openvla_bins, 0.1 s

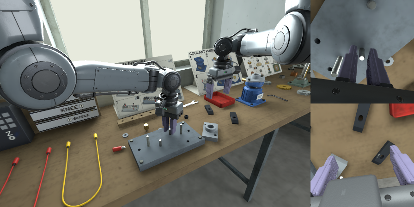R 296 -49 682, 7 89 46, 91 -24 33, 94. L 59 104 586, 7 89 46, -82 -21 53, 21. Base. Camera 414, -7 -89 -46

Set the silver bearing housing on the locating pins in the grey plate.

122 137 120 129 142 135 217 120 122 122 128 123 126 110 128 128 128
